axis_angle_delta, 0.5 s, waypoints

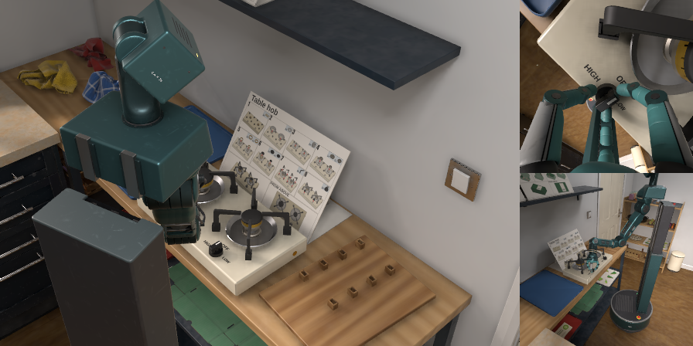R 443 324 86, 0 0 -100, 5 -100 0, 36, tips 0 -25 152, 23 14 153, -23 13 152. Base. Camera -655 -604 1343, 68 38 -63, 49 -87 0

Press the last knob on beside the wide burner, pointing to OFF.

position: -1.5 0.4 6.6; rotation: 0.02 -0.06 1.00 1.5; gripper: 7.6; thumb: 0.0 -2.3 0.0; index: 1.9 1.1 0.0; middle: -1.9 1.1 0.0
base: 0.0 0.0 0.0
